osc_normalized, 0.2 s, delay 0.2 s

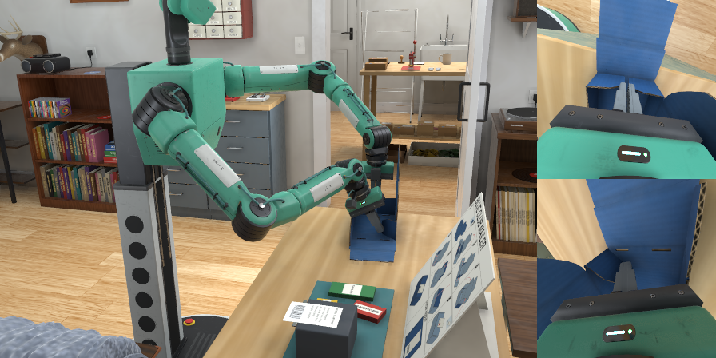R 678 -64 861, 46 7 -89, -89 4 -46, 0. L 663 109 893, 0 0 -100, 100 -3 0, 3. Base. Camera 686 -1646 1563, -20 92 -32, 98 20 -4

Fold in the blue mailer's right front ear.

[-0.092, -0.276, -0.005, 0.173, 0.162, 0.039, 1.00, -0.001, -0.004, 0.001, 0.000, 0.000, 0.000, 0.86, 0.000, 0.000, 0.000]
